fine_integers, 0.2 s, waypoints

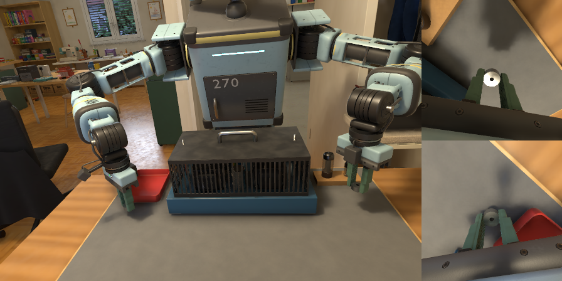R 506 -329 230, 0 0 -100, -65 -76 0, 24. L 496 290 277, 0 0 -100, 85 52 0, 26. Base. Camera 1102 21 691, -90 -14 -41, -11 99 -9
50563,-32898,22963,29468,-10793,34,2402,49588,28996,27688,-15371,-27348,-13,2555,0,0,0

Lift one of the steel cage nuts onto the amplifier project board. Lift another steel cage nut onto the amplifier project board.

50764,-33313,20680,29409,-10867,7,0,51074,31608,21141,-21814,-22548,-46,0,60,20,-3
